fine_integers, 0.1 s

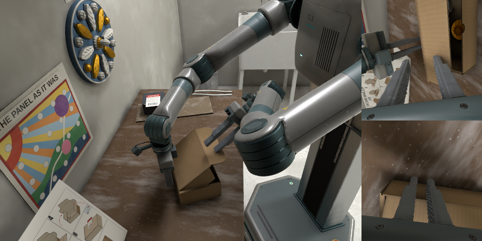R 678 40 71, -1 0 -100, -2 -100 0, 18. L 504 42 195, 77 -1 -64, -64 1 -77, 43. Base. Camera 709 668 820, -13 -78 -61, -97 24 -10
67834,3977,7060,31392,-298,-141,1775,50428,4250,19548,-16864,17202,-8032,4334,0,0,0

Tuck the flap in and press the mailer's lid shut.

66755,3922,5688,31390,-285,36,1775,50384,4157,18916,-16865,17203,-8044,4346,0,-4,2
